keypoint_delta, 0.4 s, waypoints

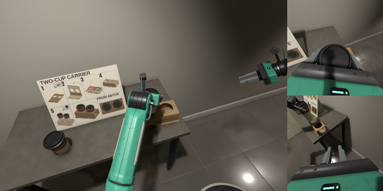R 471 468 542, -74 62 25, 33 1 95, 22. L 8 495 484, 21 63 75, 96 0 -27, 92. Base. Camera 689, -4 71 70, 100 6 0

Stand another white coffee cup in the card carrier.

R501500501 L583522540510499485533499504
